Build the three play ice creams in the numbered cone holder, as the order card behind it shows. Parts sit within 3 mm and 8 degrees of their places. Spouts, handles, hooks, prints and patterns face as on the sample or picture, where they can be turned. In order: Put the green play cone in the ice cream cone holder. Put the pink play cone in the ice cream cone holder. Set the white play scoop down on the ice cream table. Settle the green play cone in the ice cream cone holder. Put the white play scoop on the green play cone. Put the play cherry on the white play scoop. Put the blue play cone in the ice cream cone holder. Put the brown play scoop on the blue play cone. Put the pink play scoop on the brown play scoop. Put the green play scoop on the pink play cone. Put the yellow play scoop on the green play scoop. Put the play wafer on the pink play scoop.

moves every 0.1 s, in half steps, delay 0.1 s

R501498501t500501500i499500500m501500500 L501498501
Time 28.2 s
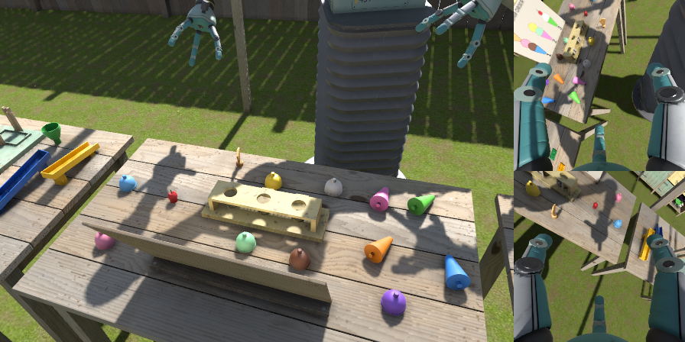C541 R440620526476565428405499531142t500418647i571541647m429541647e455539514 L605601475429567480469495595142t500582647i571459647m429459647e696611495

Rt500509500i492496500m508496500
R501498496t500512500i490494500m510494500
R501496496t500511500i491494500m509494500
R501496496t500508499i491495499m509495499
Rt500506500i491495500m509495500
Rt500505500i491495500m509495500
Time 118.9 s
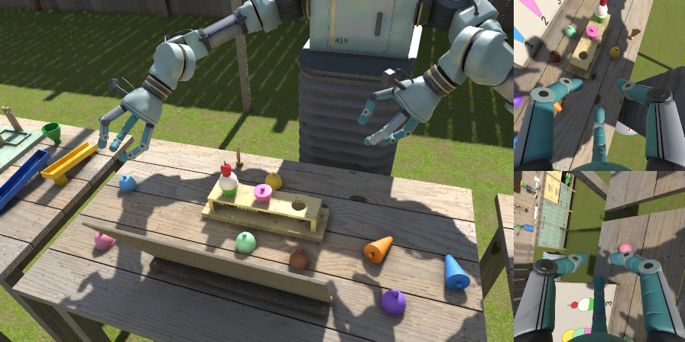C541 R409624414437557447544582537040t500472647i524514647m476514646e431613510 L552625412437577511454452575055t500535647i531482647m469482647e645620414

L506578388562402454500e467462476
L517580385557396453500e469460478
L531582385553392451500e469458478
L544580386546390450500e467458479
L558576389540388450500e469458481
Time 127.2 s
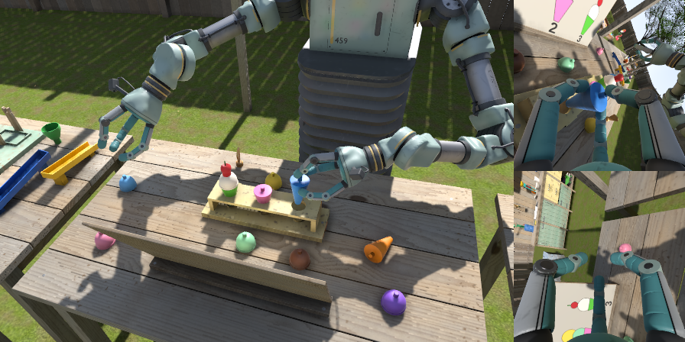C541 R409624414437557447544582537040t500472647i524514647m476514646e431613510 L513647404404525492475403497033t500519646i525489647m474489647e636648429

L500510500500500494500
L497526500501500487500
L496546499501500487500
L497558500501500490500
L500558500
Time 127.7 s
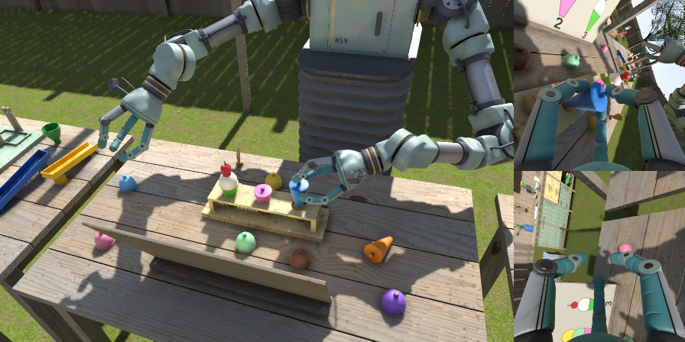C541 R409624414437557447544582537040t500472647i524514647m476514646e431613510 L512652404405531493470405497033t500519646i525489647m474489647e635648428

L501548501
L503534503
L501524501
hold
hold
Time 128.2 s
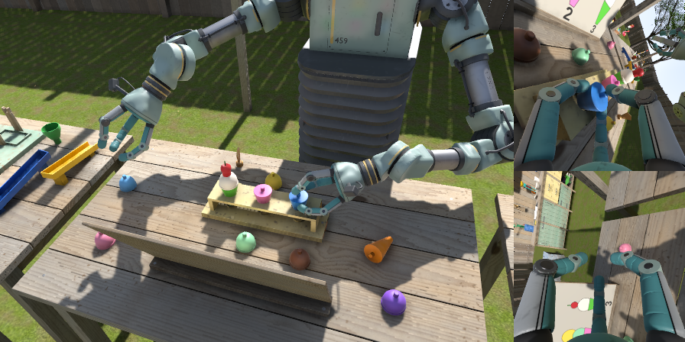C541 R409624414437557447544582537040t500472647i524514647m476514646e431613510 L512660404405531493469405497033t500520646i525490646m474490647e634650430

L503506503
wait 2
L503494503
L503484503
L504480501
L503478503
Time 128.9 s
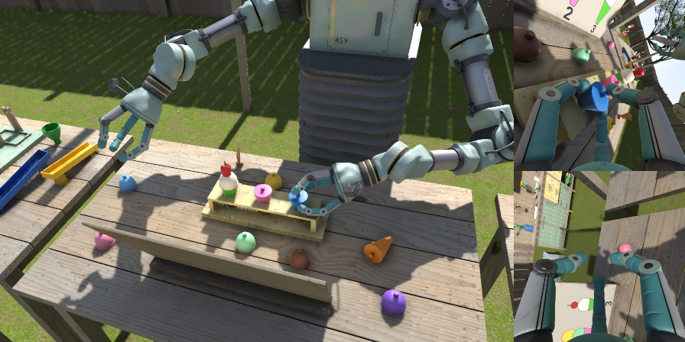C541 R409624414437557447544582537040t500472647i524514647m476514646e431613510 L512660404406532493468405497033t500520647i525491646m475491647e634650430

Li485504495
hold
L503494500
hold
hold
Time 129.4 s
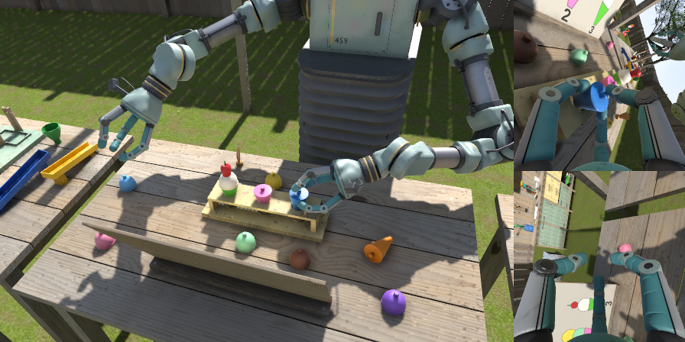C541 R409624414437557447544582537040t500472647i524514647m476514646e431613510 L512658404406532493468405497033t500519646i525490646m475491647e634650430

L501496501
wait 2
L500502503497500497500
L500506503497500494500
L500512503
L501512501
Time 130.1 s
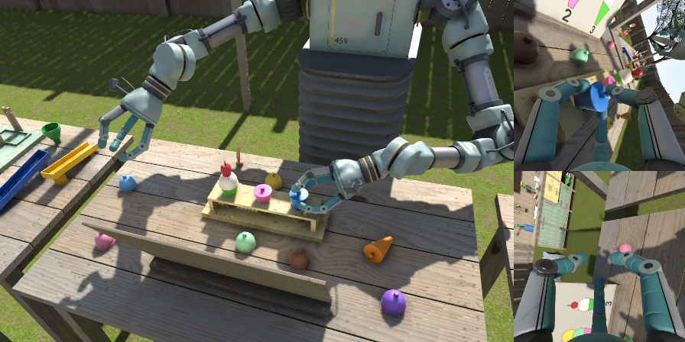C541 R409624414437557447544582537040t500472647i524514647m476514646e431613510 L512659404406533492467406498033t500519646i525490646m475491647e634649430

L501514501
L503514503
hold
L503504503
Lm515503495
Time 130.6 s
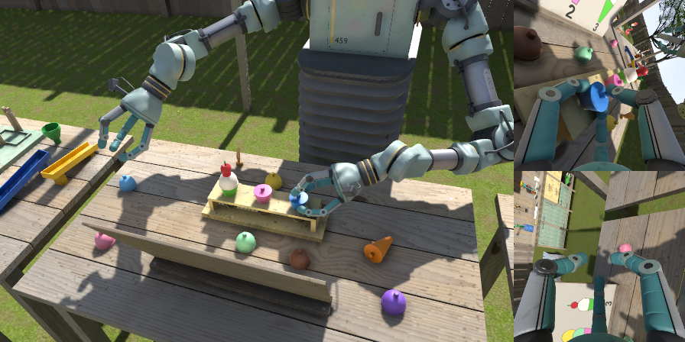C541 R409624414437557447544582537040t500472647i524514647m476514646e431613510 L512662404406534492466406498033t500519646i525490646m475491647e634650430

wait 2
Lt500497499i492502498m508501498
Lt500499500i499500500m501500500
Lt500502500i501499500m499499500
Lt500503500i502498500m498498500
Lt500504500i503498500m497498500
Lt500511500i506494500m494495500
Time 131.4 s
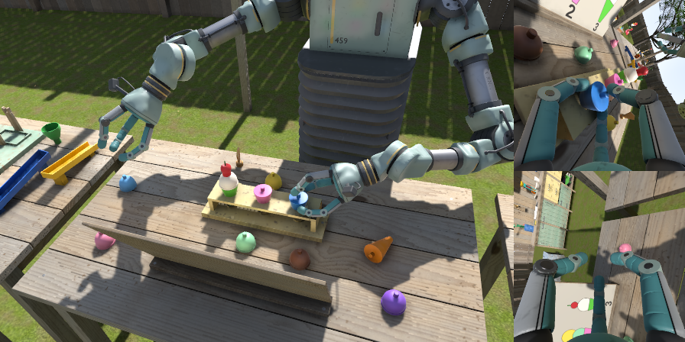C541 R409624414437557447544582537040t500472647i524514647m476514646e431613510 L512662404406534492466406498037t500522647i527490647m473490647e634650430

L501496501t500515500i509492500m492492500
Lt500513500i505493500m495493500
Li503494500
Li502494500m500497500
Li501494500m500497500
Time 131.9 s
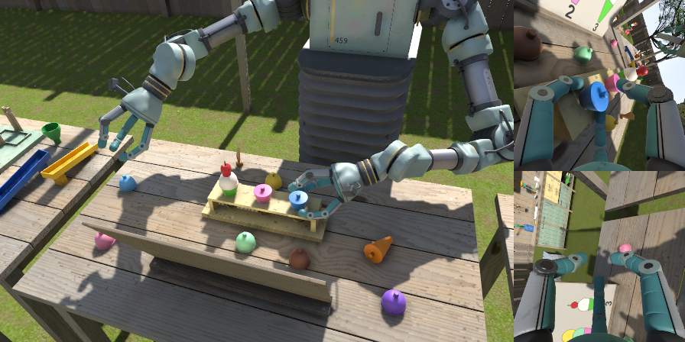C541 R409624414437557447544582537040t500472647i524514647m476514646e431613510 L512661404406534492466406498059t500538647i533484646m467483647e634650430

Li501493500m500497500
L514498503m500497500
L535496504501500499500i502493501m500497500
L558492495501502496500i502493501m500497500
L575488478500504492500
L566490447500510483500i501494500
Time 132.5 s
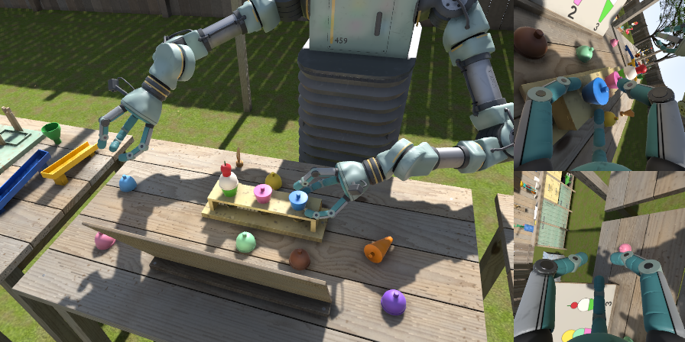C541 R409624414438558447544582537040t500472647i524514647m476514646e431613510 L517661404407535493465406498062t500538647i534480647m467480647e637649430

L534494413500516472500m500501500
L503498388501522462500i499501500
L481498373499524455500i499505500m500501500
L473502379499524458500
L472508394498522465500
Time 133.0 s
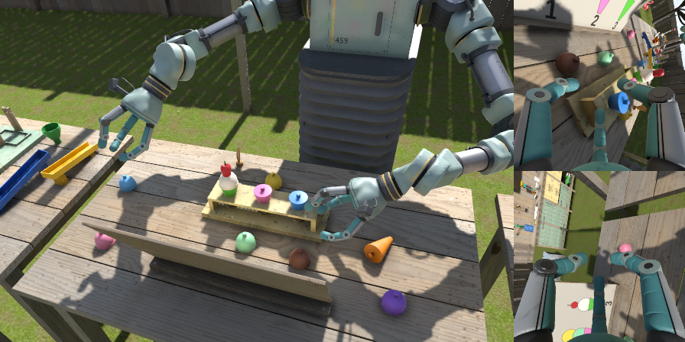C541 R409624414437557447544582537040t500472647i524514647m476514646e431613510 L521662386416554503446416503062t500538647i534478647m467481647e636634418

L475512425498516476500
L481514456
L487512482
hold
hold
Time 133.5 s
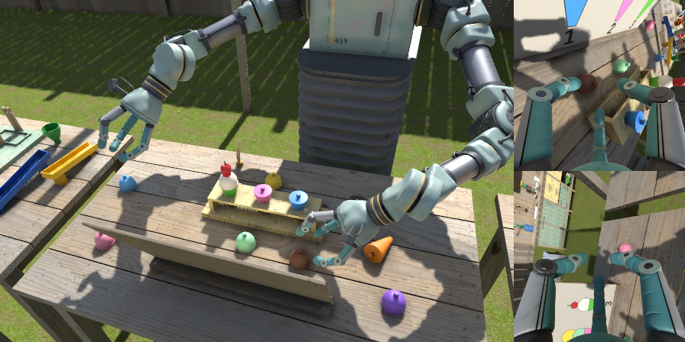C541 R409624414437557447544582537040t500472647i524514647m476514646e430613510 L517665374425565510436424509061t500538647i534480647m467481647e618623410

hold
hold
L494512503
L484526504
L475542506
L469548506
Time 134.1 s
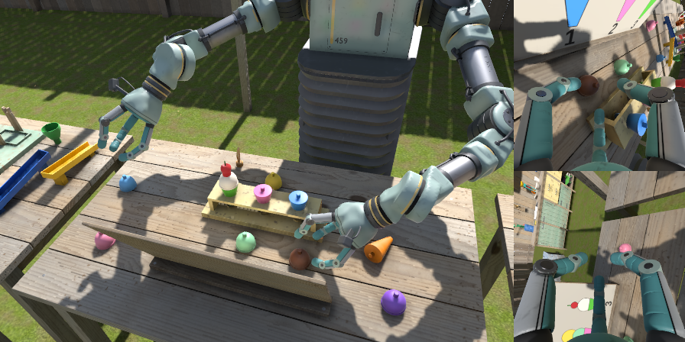C541 R409624414437557447544582537040t500472647i524514647m476514646e430613510 L516667374425565510435424509061t500538647i534480647m467481647e617624411

L472546506
L477540506
L482530504
L486522503
L490512504
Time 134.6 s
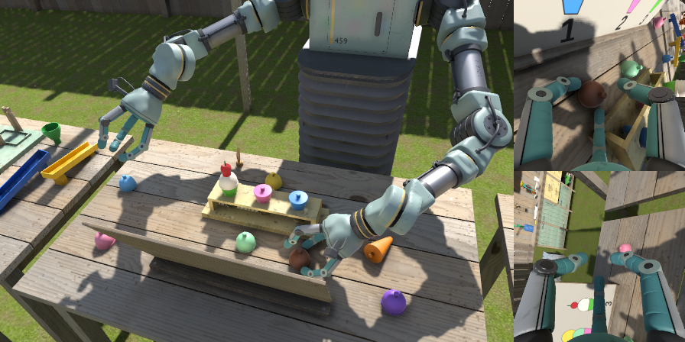C541 R409624414438558447544582537040t500472647i524514647m476514646e430613510 L510675374425565510435424509061t500538647i534480647m467481647e610628413

hold
hold
Li499499500
L503502503501500499500
hold
hold
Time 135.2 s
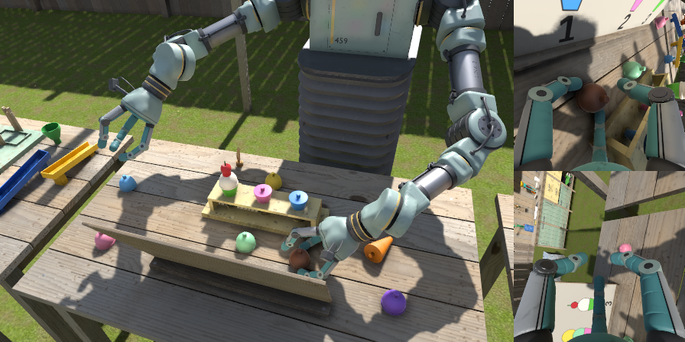C541 R409624414437557447544582537040t500472647i524514647m476514646e431613510 L509677374425565510435424509060t500538647i534482647m467482646e608629413

L501500504i499498500m500498500
Lt500491500i492503500m507503500
Lt500487500i489505500m511505500
Lt500487500i489505500
Lt500487500i500498500m499498500
Lt500487500m499497499
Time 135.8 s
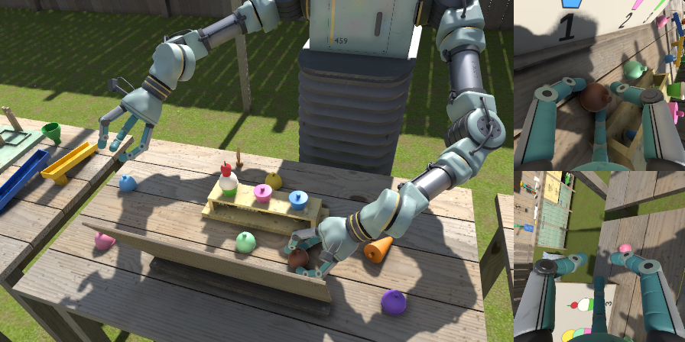C541 R409624414438558447544582537040t500472647i524514647m476514646e431613510 L509678374425566510435425508045t500526647i530486648m470486648e607629413

Li497499499m503499499
Lt500500498i490504498m510504498
Lt500499497i485508496m515508496
Lt500497496i483509495m517509495
Lt500494497i484506495m516506495
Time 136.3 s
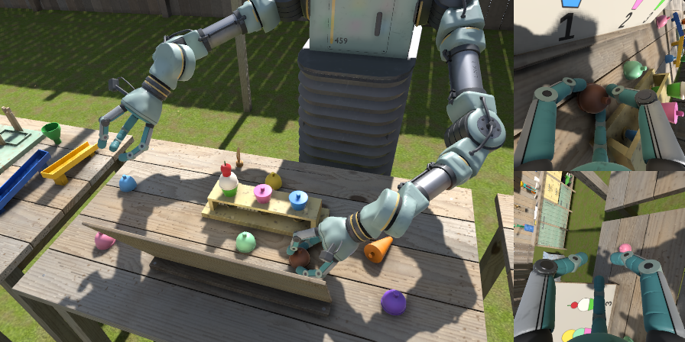C541 R409624414437557447544582537040t500472647i524514647m476514646e430613510 L509678375425566510435425508040t500520646i529487647m470486647e607629413

L501484501i485504495
L503460503m516504495
L504428510i484504495
L505394524
L508378547
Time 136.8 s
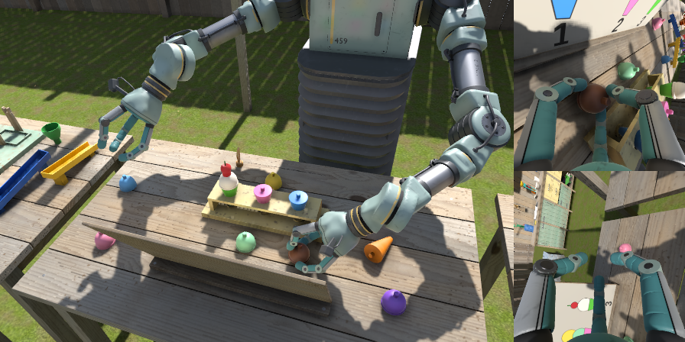C541 R409624414438558447544582537040t500472647i524514647m476514646e430613510 L509672375425566510435425508040t500519646i529487647m471486647e609627412

L508372572
L511386597e554470488
L513406619
L513436624
L514466614
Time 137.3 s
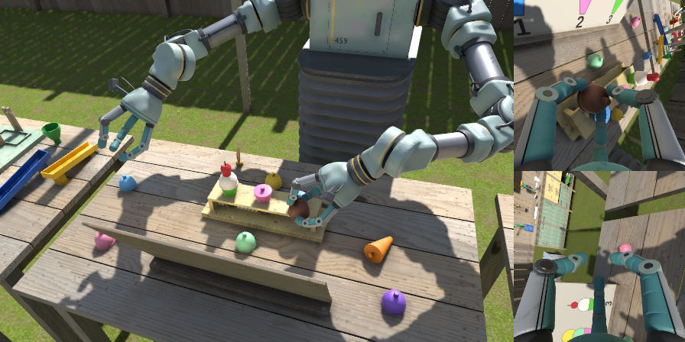C541 R409624414437557447544582537040t500472647i524514647m476514646e430613510 L510650391425566510435425508040t500519646i529487647m471486647e619619409

L510490588
L506508554
L505512527
L504510510
hold
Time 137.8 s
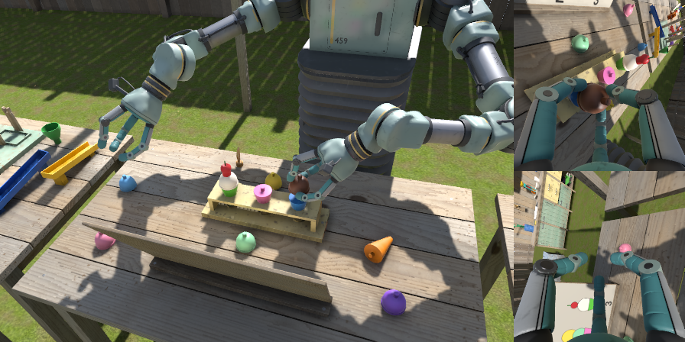C541 R409624414437558447544582537040t500472647i524514647m476514646e430613510 L511649404425566510435425508040t500519646i529487647m471486647e624621410

Lt500495498i483503495m516504495
L501498501
L501498501499500501500
hold
hold
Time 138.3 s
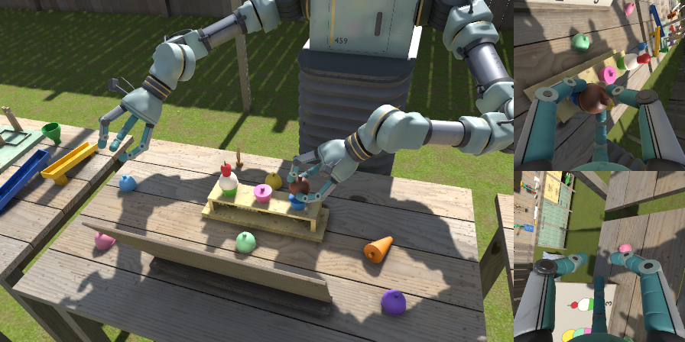C541 R409624414438557447544582537040t500472647i524514647m476514646e431613510 L511650404425565510435424508040t500519646i528486647m470486647e624621410

L500500500499500496500t500496498i484504495m517503495
L497504500498500490500
L496510499497500489500
L497512500498500490500
L499518501t500497499
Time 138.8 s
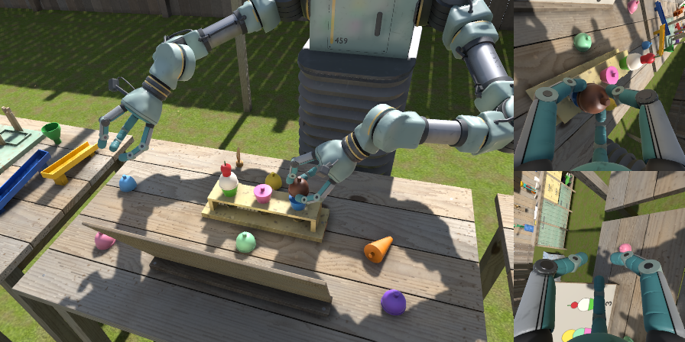C541 R409624414437557447544582537040t500472647i524514647m476514646e431613510 L510651404428569509432427509040t500519645i528486647m471486647e622620409

L501520501
L501520501
L503520503
hold
Li483504495
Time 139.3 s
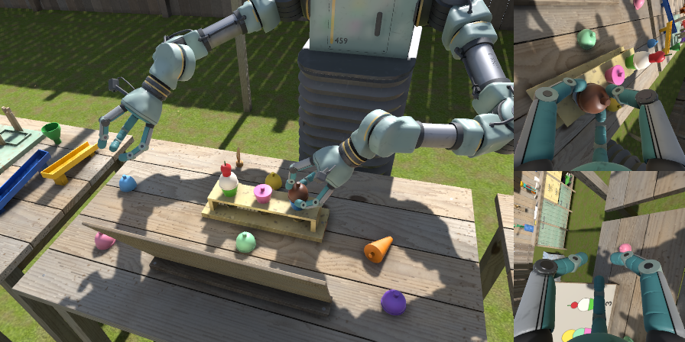C541 R409624414437557447544582537040t500472647i524514647m476514646e431613510 L510655404429570509431428509040t500519645i528486647m471486647e621621409

hold
L503502500
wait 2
Lt500498499i491502498m509501498
Lt500499500i500500501m500499500
Lt500501500i501499500m499499500
Lt500503500i502498500m498498500
Lt500504500i503497499m497498500
Lt500513500i506495499m494495500
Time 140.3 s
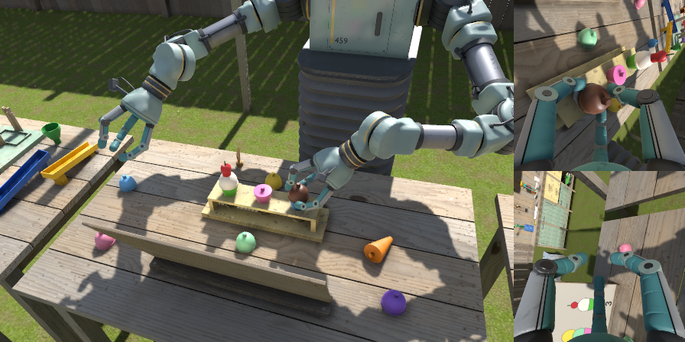C541 R409624414437558447544582537040t500472647i524514647m476514646e431613510 L510656404429570509431428509044t500522646i530486647m468486647e621622410

L503496503t500515501i507494500m493493500
Li503496500m497495500
Lt500507500i499498500m501499500
Lm503501500
L508490500m503501500
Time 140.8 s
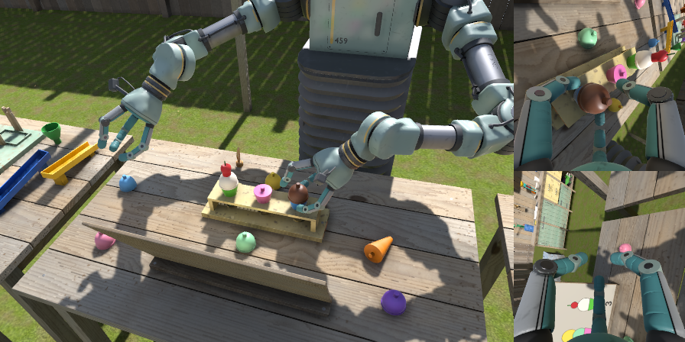C541 R409624414437557447544582537040t500472647i524514647m476514646e430613510 L510656404429570509431428509064t500538647i535480647m464480647e621622410

L521478498
L538462495
L555448492
L573440488
L595440480
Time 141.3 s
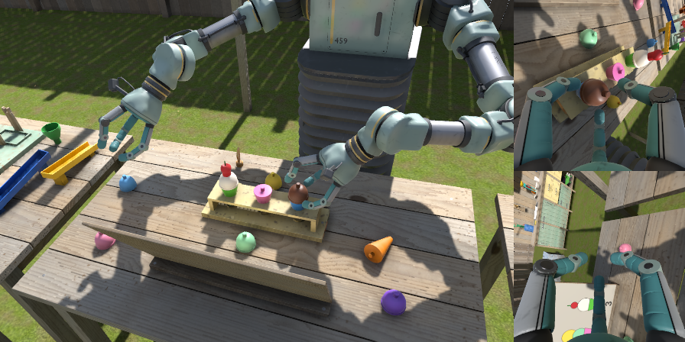C541 R409624414438558447544582537040t500472647i524514647m476514646e430613510 L514652403429570509431428509063t500539646i534480647m466480647e625619409

L610450470
L620466463
L623482457
L620494457
L606498460
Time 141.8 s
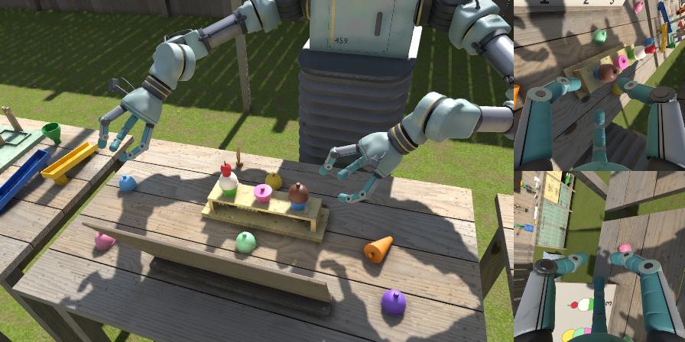C541 R409624414437557447544582537040t500472647i524514647m476514646e431613510 L535643398429570509431428509063t500539646i534480647m466480647e644613411

L583500469
L555498478
L531500488
hold
hold
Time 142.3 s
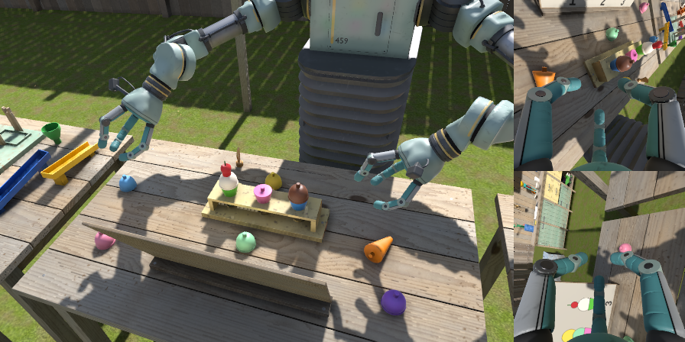C541 R409624414437557447544582537040t500472647i524514647m476514646e431613510 L550643391429570509431428509063t500539646i534480647m466480647e656611416

hold
hold
R494518494t500492500i508504500m493504500
R486544486t500490500i510505500m491506500
R474582475m492505500
R466610466
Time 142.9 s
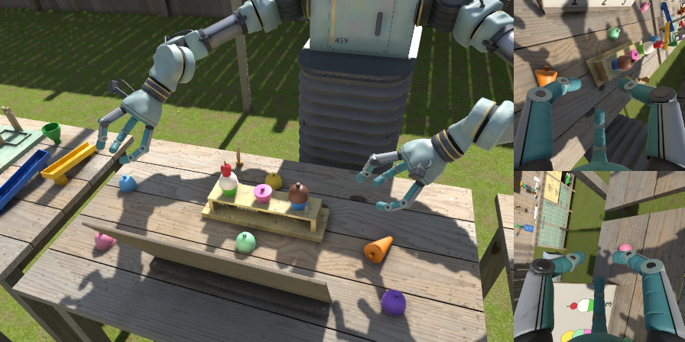C541 R408626413437557447544582537051t500466647i529516647m471516646e431614510 L551644391429570509431428509063t500539646i534480647m466480647e656611416

R458628460
R456636460
R456632460499498501500
R459624462
R466600466
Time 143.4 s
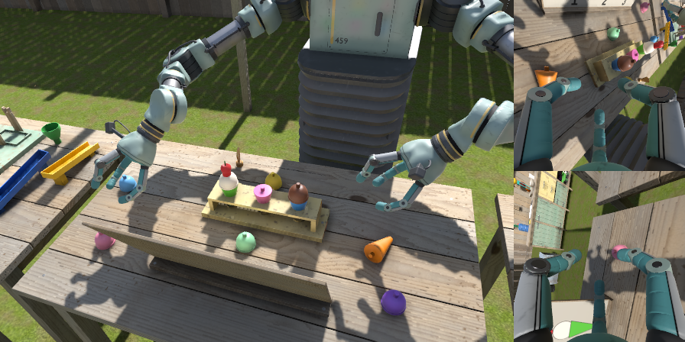C541 R400650405438558447544582537060t500462647i534519647m467519646e435622507 L551644391429570509431428509063t500539646i534480647m466480647e656611416

R473572476
R481542485
R491520492
hold
R500500500
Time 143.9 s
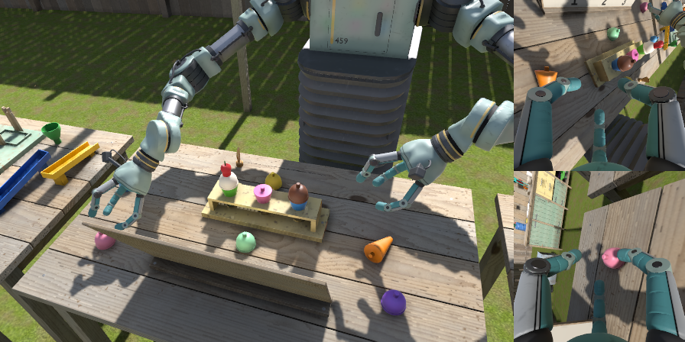C541 R395665400438557447543582537060t500462647i534519647m467519646e439627502 L551644391429570509431428509063t500539646i534480647m466480647e656611416

hold
hold
hold
R496508496
R487522490
R480538483
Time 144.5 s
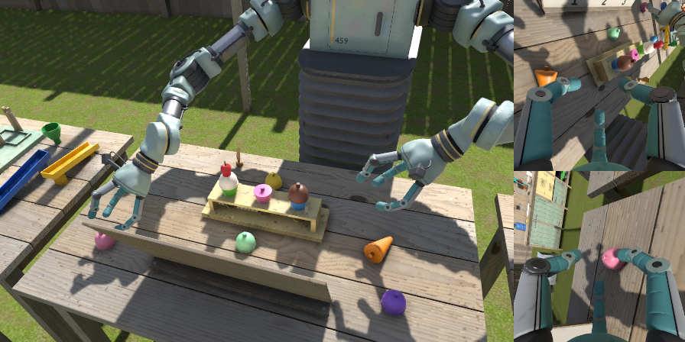C541 R394666399438557447543582537060t500462647i534519647m467519646e439627501 L551644391429570509431428509063t500539646i534480647m466480647e656611416

R476546482
R476542482
R481534485
R484524487
R487520490
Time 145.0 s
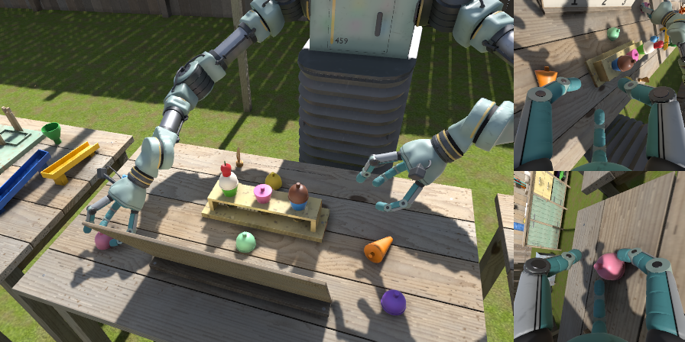C541 R389675395438557447543582537060t500462647i534519647m467519646e444628494 L551644391429570509431428509063t500539646i534480647m466480647e656611416

hold
hold
hold
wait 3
Rt500504500i496498500m503498500
Rt500512500i489494500m510494500
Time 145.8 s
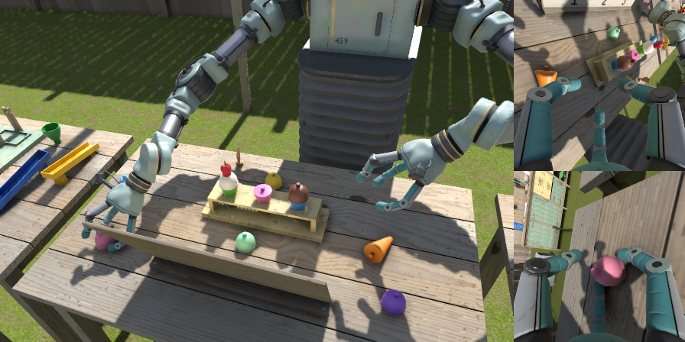C541 R388677394438557447543582537060t500462647i534519647m467519646e445628492 L551644391429570509431428509063t500539646i534480647m466480647e656611416

Rt500512500i489494500m510494500
Rt500512500i498500500m501500500
Rt500512500i500502499m499502499
Rt500512500
Rt500505500i495498499m504499499
